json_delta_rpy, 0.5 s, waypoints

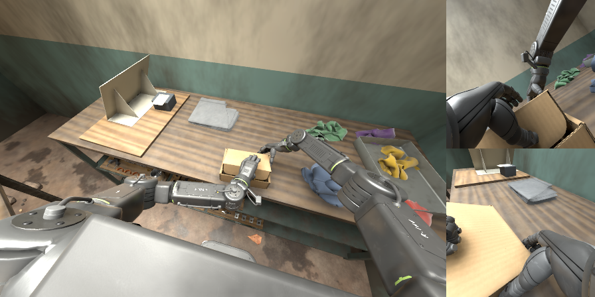R 566 -76 868, -52 29 -81, 76 58 -28, 81, tips 13 -11 103, 18 89 104, 3 89 105, -10 90 102, -24 88 86. L 473 -38 924, 58 -29 -76, -78 5 -62, 58, tips 13 -3 104, 17 -73 105, 3 -73 105, -11 -73 102, -23 -75 92. Base. Head 15 53. Camera 122 19 1488, 59 15 -79, 25 -97 0

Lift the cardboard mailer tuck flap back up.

{"right": {"position": {"x": -0.2, "y": 0.1, "z": -6.9}, "rotation": {"roll": 0.7, "pitch": -1.0, "yaw": 0.1}, "grip": 0.90, "thumb": {"thumb_x": -12.3, "thumb_y": 18.3, "thumb_z": 1.9}, "index": {"index_x": 0.0, "index_y": 0.2, "index_z": 0.2}, "middle": {"middle_x": 0.0, "middle_y": -0.2, "middle_z": -0.2}, "ring": {"ring_x": 0.0, "ring_y": 0.1, "ring_z": 0.0}, "little": {"little_x": 0.0, "little_y": 0.1, "little_z": 0.0}}, "left": {"position": {"x": 36.4, "y": 2.1, "z": 52.8}, "rotation": {"roll": 0.1, "pitch": 6.4, "yaw": 0.0}, "grip": 0.53, "thumb": {"thumb_x": -1.3, "thumb_y": -5.3, "thumb_z": 1.0}, "index": {"index_x": 0.0, "index_y": 0.1, "index_z": 0.0}, "middle": {"middle_x": 0.1, "middle_y": 0.8, "middle_z": -0.3}, "ring": {"ring_x": 0.1, "ring_y": 0.7, "ring_z": 0.5}}, "base": {"forward": 0.1, "left": 0.0, "turn_left": 0.0}}
